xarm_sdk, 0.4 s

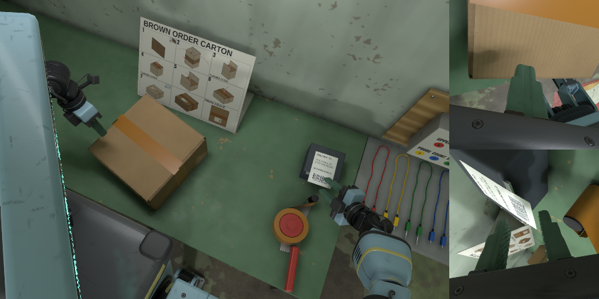R 504 -437 94, 54 65 -54, -67 -6 -74, 34. L 340 246 217, -9 -33 -94, -25 -90 34, 0. Base. Camera 101 -272 1054, 37 17 -91, 42 -91 0
right.set_servo_cartesian([504.4, -436.9, 94.3, -126.3, 23.8, -56.0])
right.set_gripper_position(261)
left.set_servo_cartesian([339.6, 245.6, 216.8, 159.9, -0.3, -15.5])
left.set_gripper_position(0)
base.move(0.0, 0.0, 0.0)

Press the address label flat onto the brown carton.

right.set_servo_cartesian([511.4, -428.2, 87.3, -126.3, 23.8, -56.1])
base.move(-0.1, 0.2, 0.0)
